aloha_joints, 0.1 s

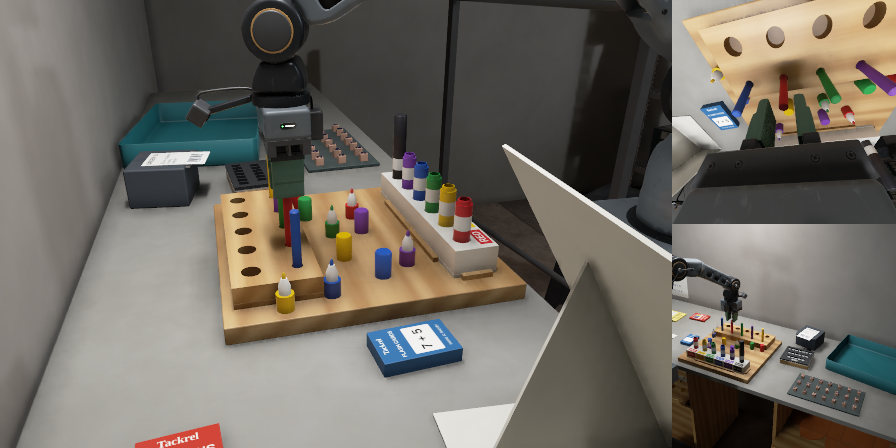R joints 12 37 85 0 58 -16, 571 -111 143, 0 0 -100, 7 -100 0, 26. Torso joints 464. Base. Camera 610 550 386, -14 -90 -42, -99 16 -2
[0.213, 0.646, 1.477, -0.002, 1.018, -0.281, 0.28, 0.464, 0.000, 0.000, 0.000]

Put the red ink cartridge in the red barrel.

[0.213, 0.654, 1.480, -0.002, 1.007, -0.281, 0.28, 0.464, 0.000, 0.000, 0.000]
